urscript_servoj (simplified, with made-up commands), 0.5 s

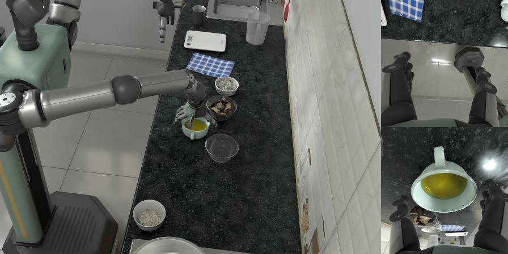R joints 100 -18 -129 49 -40 36 -1, 622 186 61, 3 30 -95, -100 9 0, 126, tips 0 -83 141, 23 83 141, 0 83 141, -23 83 141. L joints -8 138 0 103 -66 43 -153, 440 496 296, 0 0 -100, 0 -100 0, 126, tips 0 76 145, 23 -74 147, 0 -74 147, -23 -74 147. Torso joints 736. Camera 668 -1176 1345, -3 72 -69, 99 11 6
right: servoj([1.7454, -0.3112, -2.2513, 0.8517, -0.7066, 0.6255, -0.0122])
right: rq_move(0)
right: set_thumb([0.000, -0.083, 0.141])
right: set_index([0.023, 0.083, 0.141])
right: set_middle([0.000, 0.083, 0.141])
right: set_ring([-0.023, 0.083, 0.141])
left: servoj([-0.1408, 2.4056, 0.0048, 1.7996, -1.1453, 0.7513, -2.6779])
left: rq_move(0)
left: set_thumb([0.000, 0.076, 0.145])
left: set_index([0.023, -0.074, 0.147])
left: set_middle([0.000, -0.074, 0.147])
left: set_ring([-0.023, -0.074, 0.147])
set_torso([0.736])

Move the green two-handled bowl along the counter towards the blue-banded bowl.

right: servoj([1.7245, -0.3167, -2.2599, 0.8395, -0.6990, 0.6163, -0.0156])
right: set_thumb([0.000, -0.074, 0.145])
right: set_index([0.023, 0.076, 0.145])
right: set_middle([0.000, 0.076, 0.145])
right: set_ring([-0.023, 0.076, 0.145])
